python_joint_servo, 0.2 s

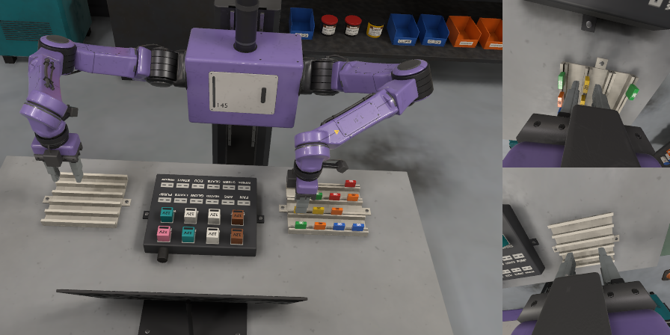R joints 140 68 56 92 -26 -129 66, 481 -414 148, 0 0 -100, 2 -100 0, 46. L joints 131 44 57 111 -36 -95 -4, 459 170 60, 0 0 -100, -100 -2 0, 28. Torso joints 627. Base. Camera 1230 15 1030, -68 2 -74, -3 100 5
right.servo_j([2.451, 1.180, 0.973, 1.611, -0.451, -2.244, 1.156])
right.gripper.move(0.046)
left.servo_j([2.286, 0.765, 1.003, 1.932, -0.620, -1.652, -0.077])
left.gripper.move(0.028)
torso.move(0.627)
base.move(0.000, 0.000, 0.000)

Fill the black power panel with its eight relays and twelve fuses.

left.servo_j([2.259, 0.769, 0.989, 1.945, -0.664, -1.614, -0.084])
